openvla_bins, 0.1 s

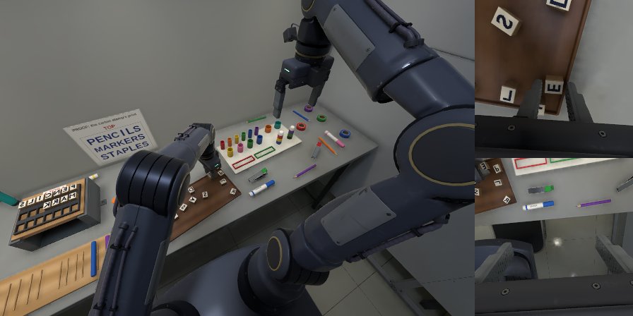R 156 -138 474, 0 65 76, 89 -35 30, 110. L -115 65 749, 0 65 76, -69 -55 47, 31. Base. Camera 648, 0 -65 -76

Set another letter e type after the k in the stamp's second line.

128 128 128 128 128 128 255 128 129 129 128 128 128 71 128 128 128
